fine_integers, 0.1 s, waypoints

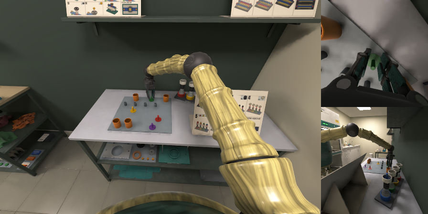R 996 -126 45, 0 0 -100, 15 -99 0, 30. Base. Head -13 40. Camera 133 -19 644, 75 -17 -64, -22 -98 0
99586,-12642,4524,-31320,-2297,0,2953,0,0,0,-2237,7004

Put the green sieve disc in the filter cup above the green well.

99664,-12632,4471,-31286,-2481,0,0,33,2,3,-2235,7004
